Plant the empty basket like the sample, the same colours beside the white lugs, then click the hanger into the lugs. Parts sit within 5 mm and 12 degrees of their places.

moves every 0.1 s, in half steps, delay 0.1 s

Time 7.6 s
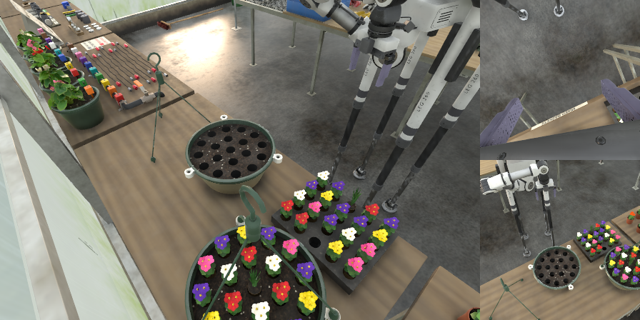C547 R596607438500600499539500408110e566567521

hold
B504501500
B515502500
B529504500
B543506499
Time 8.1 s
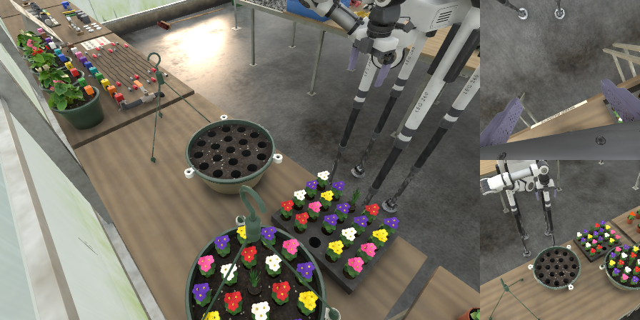C547 R592607435499600499539499408110e562567519

B554508499
B561509499
B564510499
B562510499
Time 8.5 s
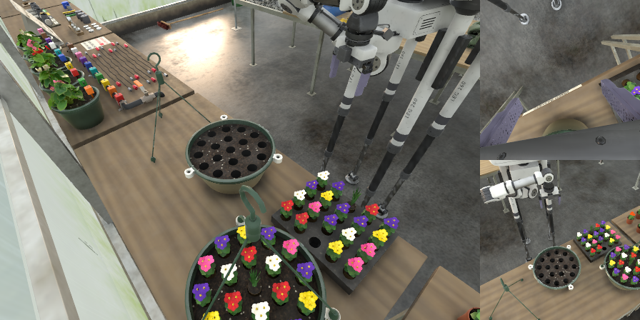C547 R570607423500600499538499408110e541567507

B556509499
B546507500
B533504500
B518502500
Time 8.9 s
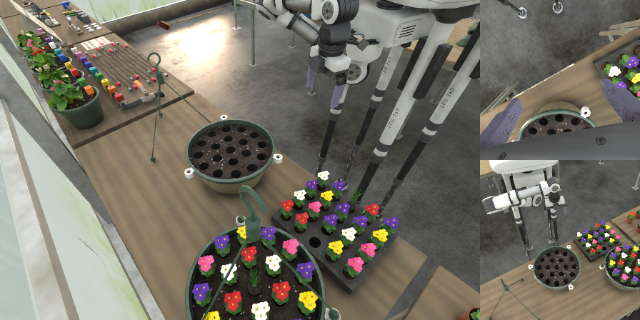C547 R553607413500600500538500408110e524567497

hold
hold
hold
hold
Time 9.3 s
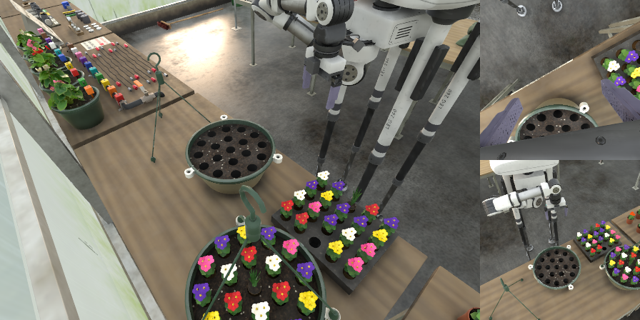C547 R552607412500600499538499408110e523567496

hold
hold
hold
R498500490500500500460e491504486
R497500475500500500460e480508466
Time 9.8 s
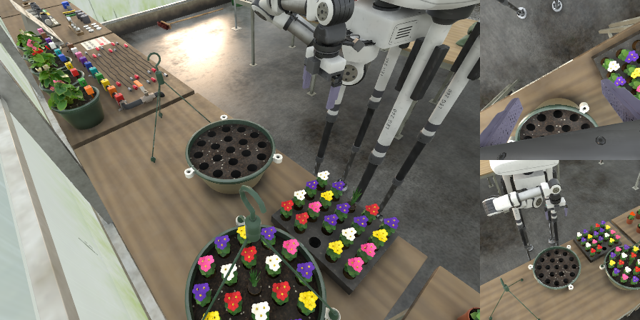C547 R552607412500600499538500408110e522567495

R495500448500502500460e471506438
R492500425500506500460e466508414
R490500407500510500460e468506397
R488502397500514500468e480498394
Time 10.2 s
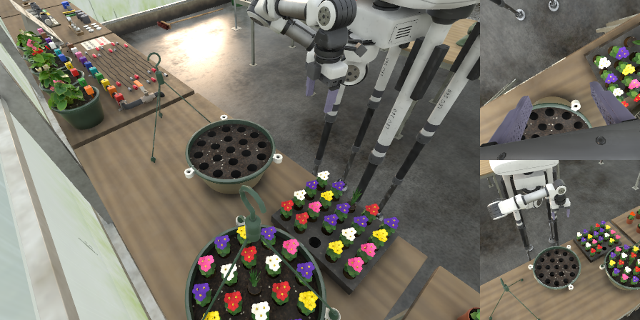C547 R551607401500600500536500407069e516569479

R488506394500516500500e481508390
R488516394500516500500e485512394
R490538401500516500500e493512410
R491560414499516501500e497512428
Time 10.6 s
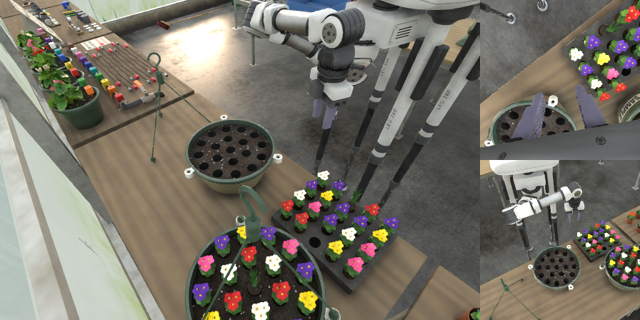C547 R548609379501600501525500403042e513570458

R493580435499516501500
R495592453499514501500e484548456
R497594472497510500500e477570469
R498584484499506499500e478566482
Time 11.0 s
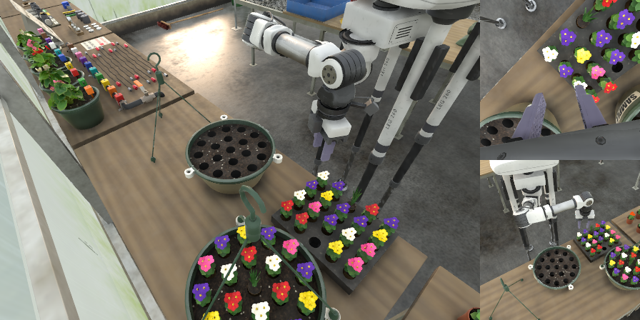C547 R546626367500600501515501401042e511579448

R500562494e487538496
R501538499
R501518499
R500506500
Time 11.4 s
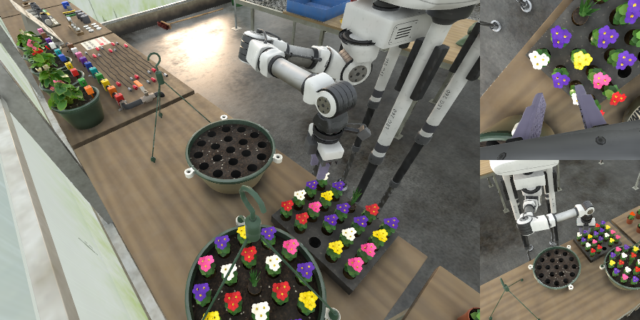C547 R546637366500600500513500401042e509584447

hold
hold
hold
hold
R500512500
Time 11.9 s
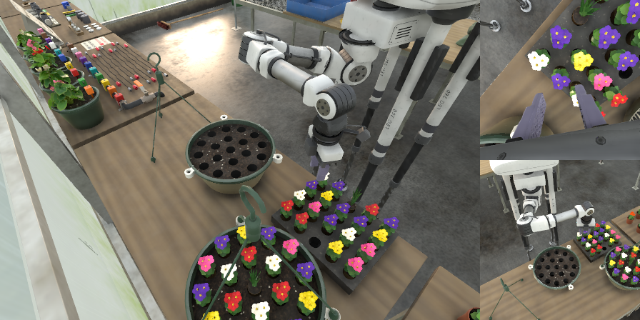C547 R546638366500600500513500401042e509584447

R499528499
R497554500
R496574499500500500497
R497576500
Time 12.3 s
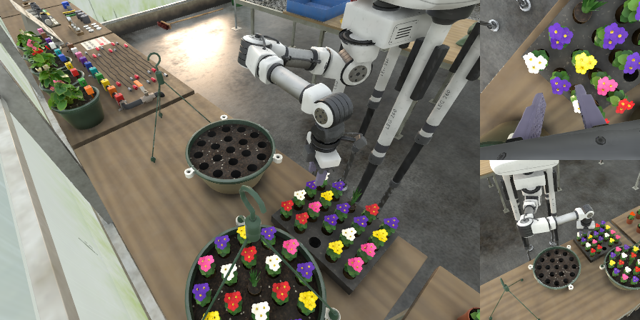C547 R546647365500600500513500401042e508589447

R500566500
R500548500
R500532500499500501497
R500516500
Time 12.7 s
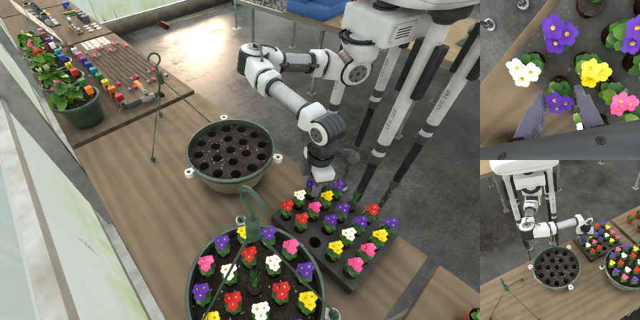C547 R545658365500600500513500401036e507594446

R500506500500500500497
hold
R500500500500500500497
hold
hold
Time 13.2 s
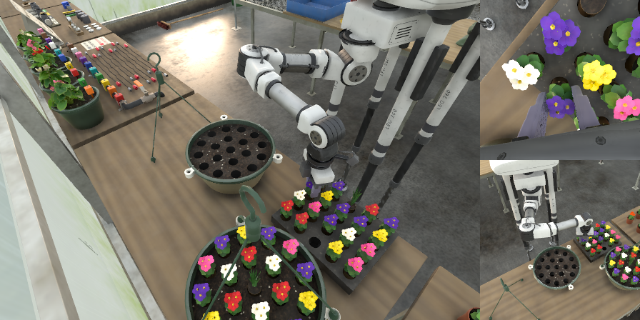C547 R545659365499600500513500401033e507594446

R500500500500500500496
R500500500500500500509
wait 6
R500488500
R500472500
R499444499
R497420500
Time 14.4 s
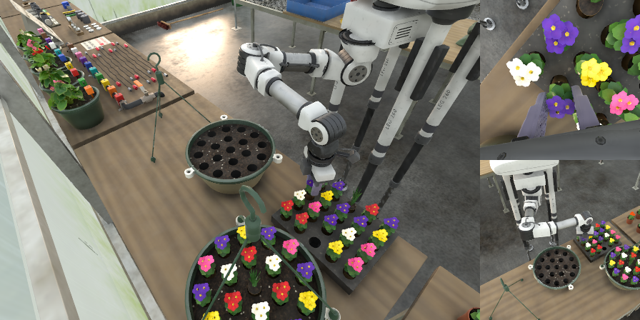C547 R545653365500600500513500401033e507591447

R494400503
R490392507
R478392515
R462400528
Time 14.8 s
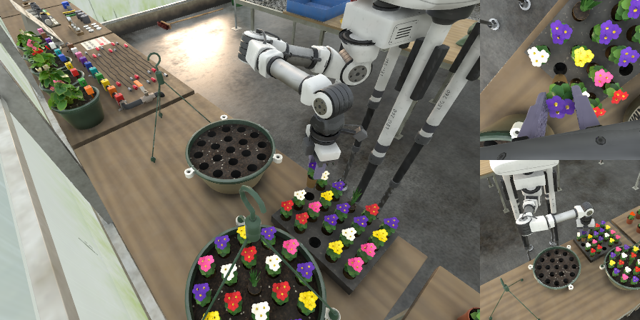C547 R543632367500600500513500401033e509582450

R444414541
R432430551
R420448557
R413464561
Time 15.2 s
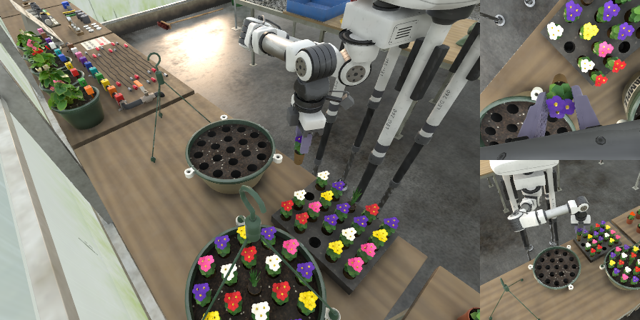C547 R530617377500600500513500401033e510578462

R411478564
R409488565
R408496567
R408500567500500500500e515494570
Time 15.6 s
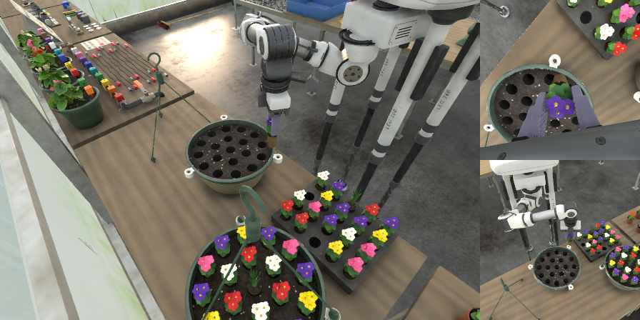C547 R512614390500600500513500401033e510581476

R408500567e521486567
R408500567
R409502565
R408502567e509510539
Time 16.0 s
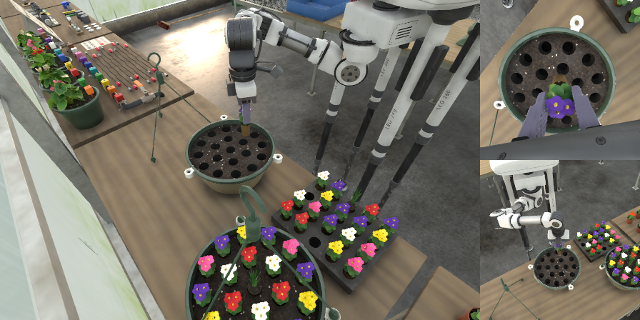C547 R493614404500600500513500401033e513581488

R408502567e518486536
R409502565e518484531
R416504561e510496521
R425508555
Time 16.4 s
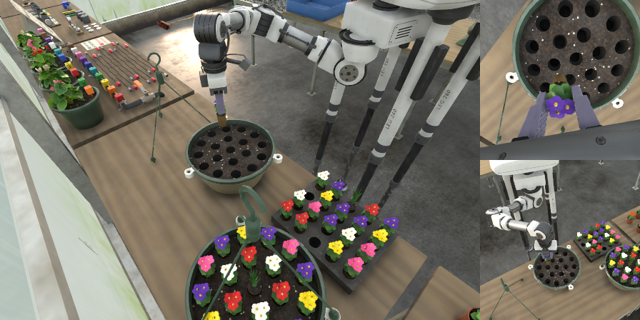C547 R475614418500600500513500401033e516580494

R446508539
R466508523
R485504510
hold
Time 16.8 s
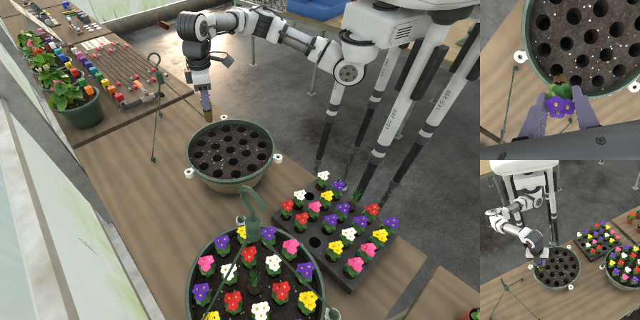C547 R467616424500600500513500401033e516582496

R500500500
hold
hold
hold
R501512501
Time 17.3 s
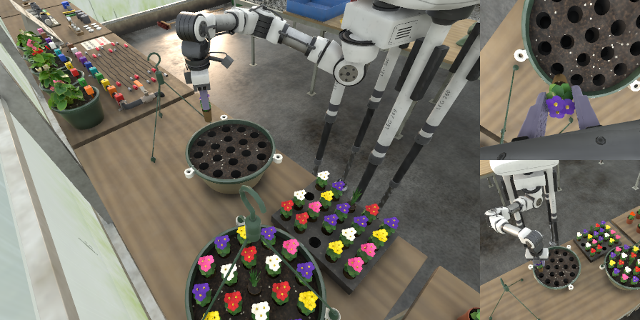C547 R467616424500600500513500401033e516582496

R501528504
R502552507
R503568508499500499500
R503568506
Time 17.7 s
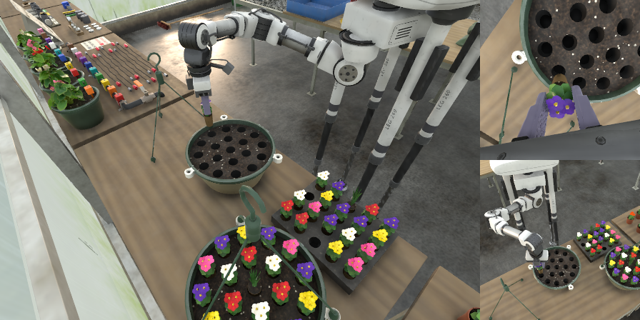C547 R467625425500600500513500401033e515587499

R500556503
R500542500
R500536500
R501534499
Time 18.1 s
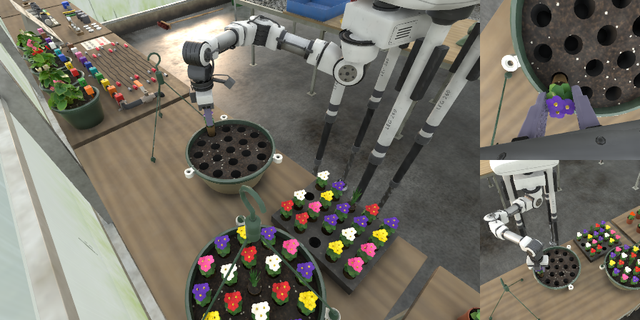C547 R467635426500600500513500401033e515592500

R501532499
R500526500
R500518500500500500510
R500508500500500500506
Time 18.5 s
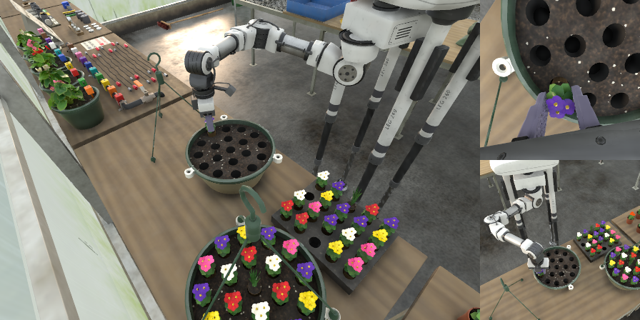C547 R467640426500600500513500401033e515594501

hold
hold
hold
hold
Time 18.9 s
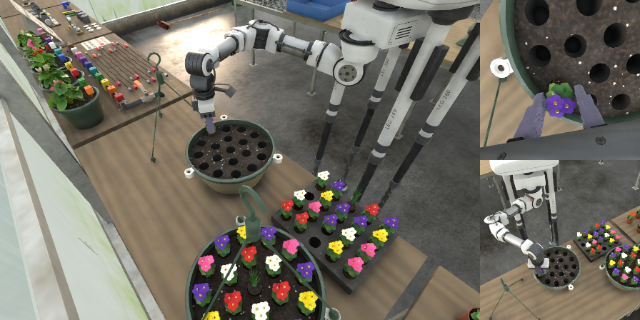C547 R467641426500600500513500401039e515594501

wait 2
R500488500
R501472499
R507448493
R518436481500500500503
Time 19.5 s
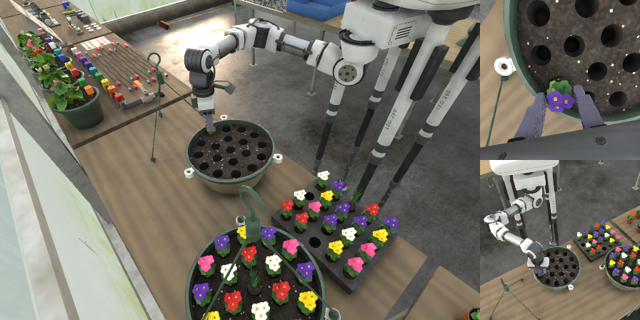C547 R468635425500600500513500401039e515592500

R543444458
R564464437
R578482422
R579490418
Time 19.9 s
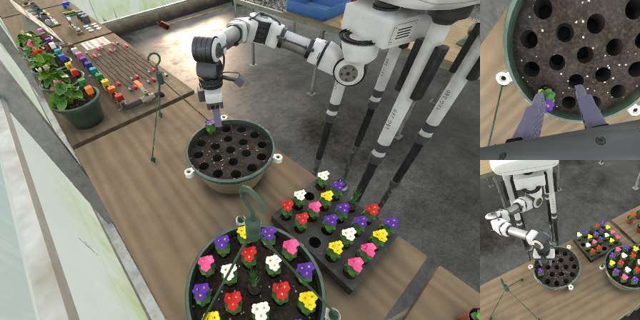C547 R479627413500600500513500401042e514586495

R581494419500500500500
R579496421
R581498419
R581500419
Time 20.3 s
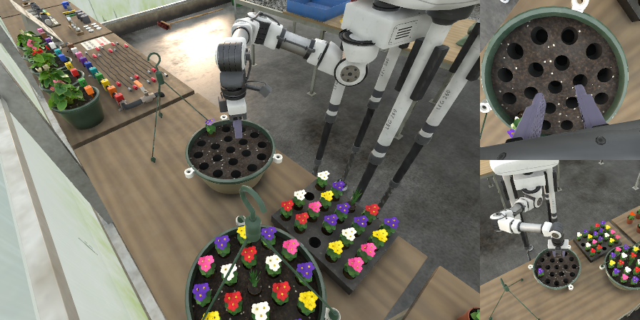C547 R495626397500600500513500401042e511583484

R581502419500500500500
R578500419
R578500419
R581500419
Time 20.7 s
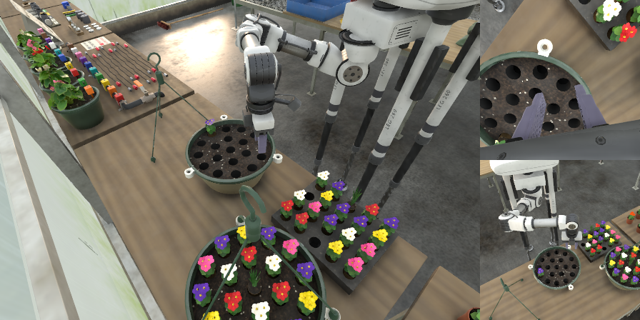C547 R511626380500600500513500401042e509580469

R581504419
R581508419
R578516419
R576524421
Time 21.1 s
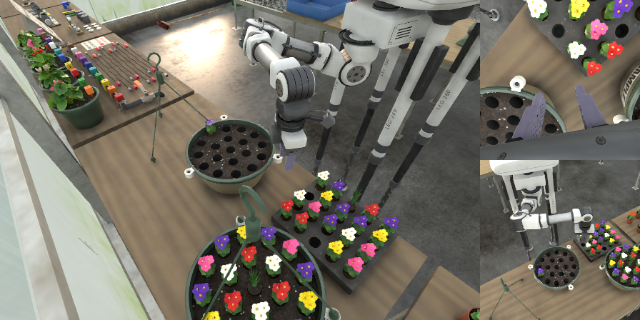C547 R528628363500600500513500401042e510579451

R572538425
R568552432500500500500
R553568448
R536572465
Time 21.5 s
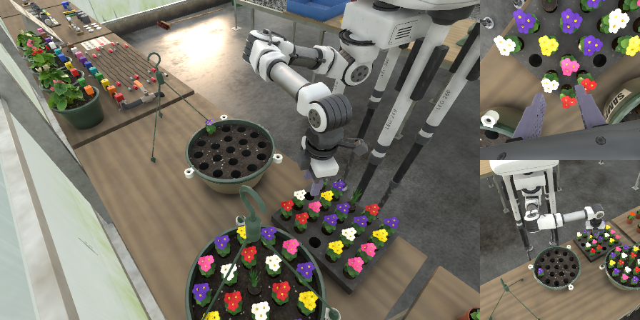C547 R541638349500600500513500401042e513582434

R518560481
R507540493
R501520499
hold
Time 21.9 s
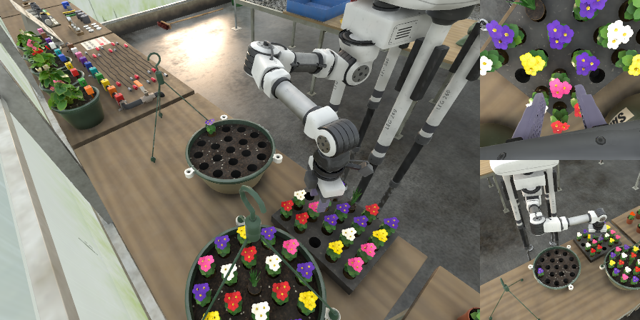C547 R543647347500600500513500401042e513586431

hold
hold
R497512500e500498500
R497526500500500500497
R499542501
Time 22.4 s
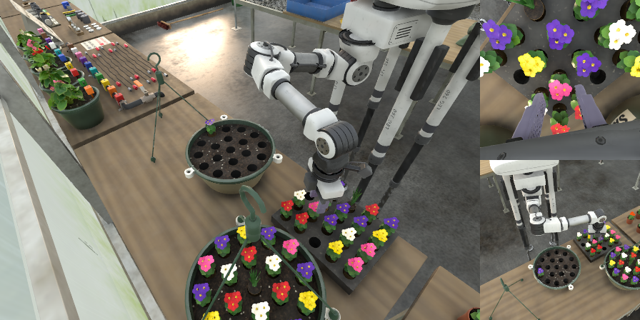C547 R543649346500600500513500401042e513586431

R501552501
R503546500
R501532499500500500497
R500514500
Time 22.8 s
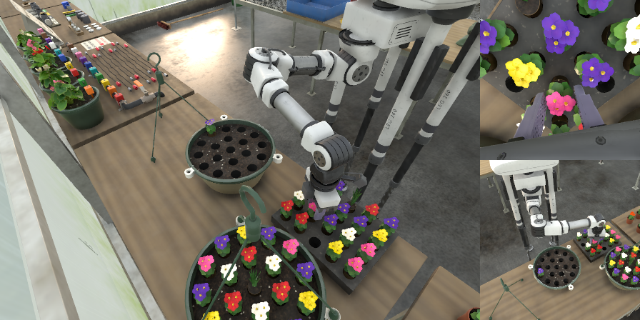C547 R543658346500600500513500401036e512591430

R500506500500500500497
hold
R500500500500500500497
hold
hold
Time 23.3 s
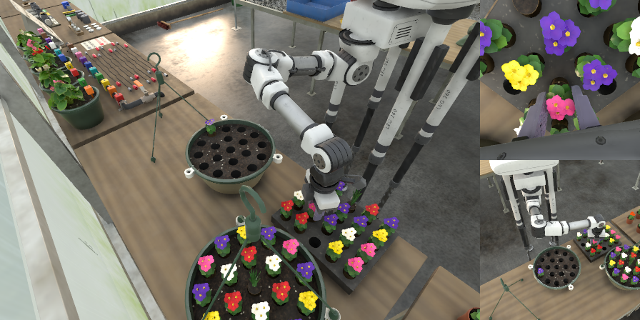C547 R543659347500600500513500401033e512591430

R500500500500500500496
R500500500500500500509
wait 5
R499488499
R499472499
R500444500
R499422501
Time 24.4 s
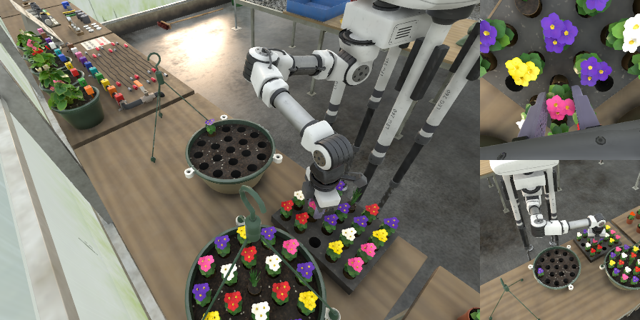C547 R543653346500600500513500401033e512588431

R494402503
R490392507
R479392516
R467398526
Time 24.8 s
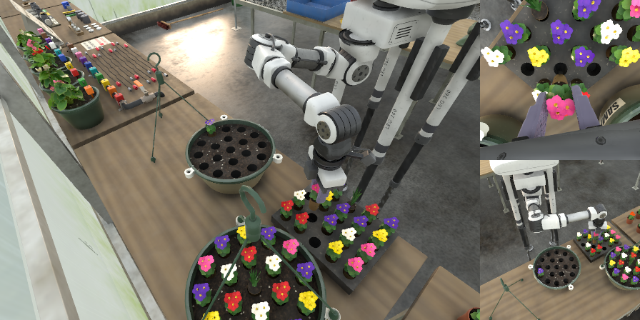C547 R541632348500600500513500401033e514579434

R448414539
R434428551
R423446559
R416460564
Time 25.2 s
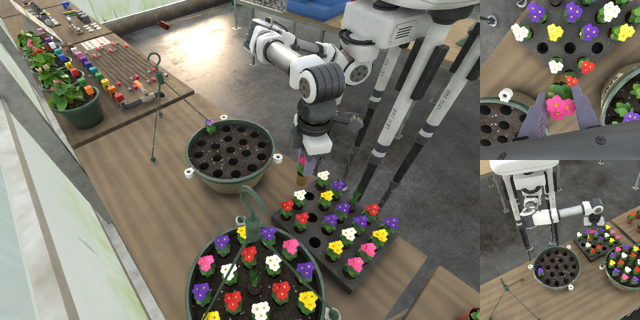C547 R529617358500600500513500401033e513574445

R414476567
R412486568
R411494570
R411498570500500500500
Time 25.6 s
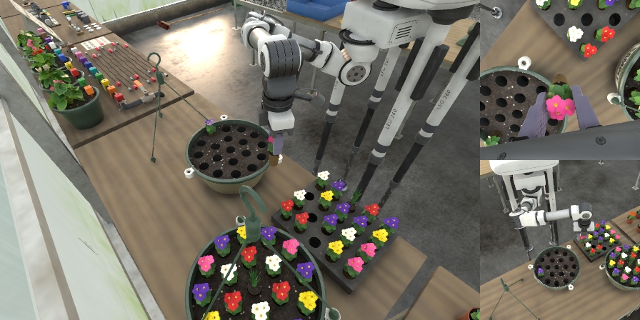C547 R511613372500600500513500401033e511575460

R412502571
R414502570
R411500570
R411500570
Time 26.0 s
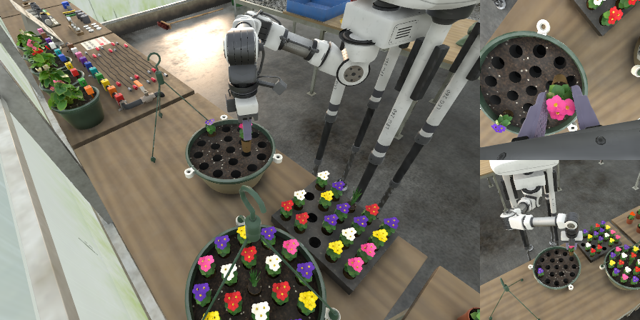C547 R493613387500600500513500401033e510578472

R411500570e505506544
R412502568e506504539
R412502568
R412504568
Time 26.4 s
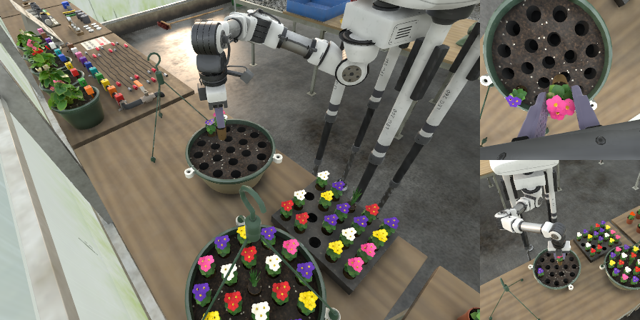C547 R475613401500600500513500401033e511580480

R416504564
R426506557
R448508539
R468508525
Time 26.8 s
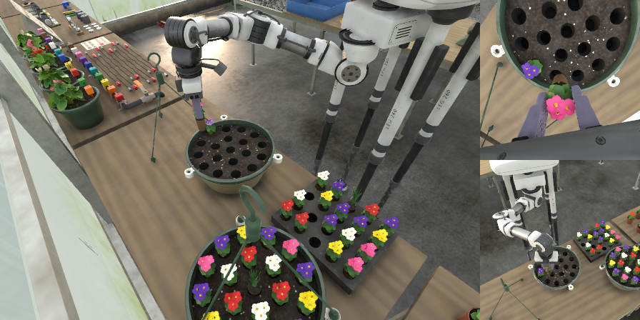C547 R461615413500600500513500401033e511582483

R486506512
hold
hold
hold
hold
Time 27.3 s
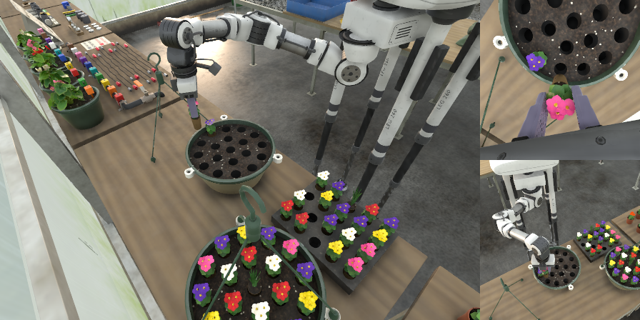C547 R459615415500600500513500401033e511582483

R500512500
R500528500
R499554499
R500572497499500499500
R501570499
